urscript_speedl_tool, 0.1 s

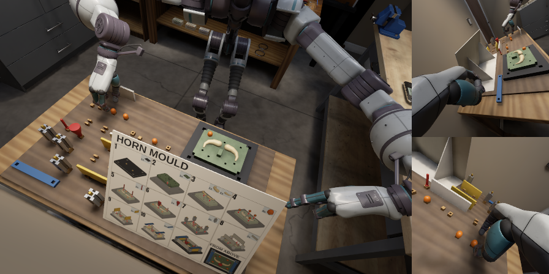R -282 622 543, -2 100 -2, -38 -3 -92, 16, tips 21 33 153, 23 84 155, 9 54 92. L 372 540 148, -14 99 0, 98 14 10, 0, tips 44 -96 117, 40 -136 150, 8 -50 80. Base. Camera 1494, 11 82 56, 99 -13 0

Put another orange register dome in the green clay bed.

speedl(in_tool([-0.009, -0.002, 0.005, 0.00, 0.00, 0.00]), a=5) # right
rq_move(220) # right
set_thumb([0.000, 0.000, 0.000]) # right
set_index([0.000, 0.000, 0.000]) # right
set_middle([0.000, 0.000, 0.000]) # right
speedl(in_tool([0.000, 0.000, 0.000, 0.00, 0.00, 0.00]), a=5) # left
rq_move(255) # left
set_thumb([0.000, 0.000, 0.000]) # left
set_index([0.000, 0.000, 0.000]) # left
set_middle([0.000, 0.000, 0.000]) # left
set_base([0.000, 0.000, 0.00])
